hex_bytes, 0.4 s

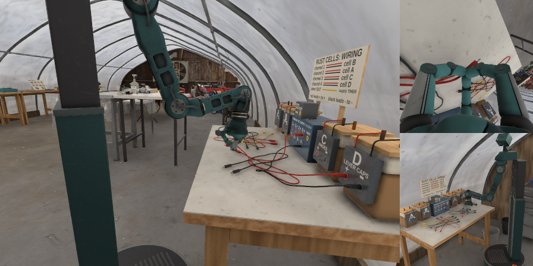R 150 280 863, -6 85 52, 3 -51 86, 2, tips 0 -10 137, 6 3 133, -10 6 137. Base. Camera 327, 1 25 97, 100 -2 0

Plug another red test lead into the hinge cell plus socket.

6D47E16E576C61F96CFFF800800800800800800800800800800800800
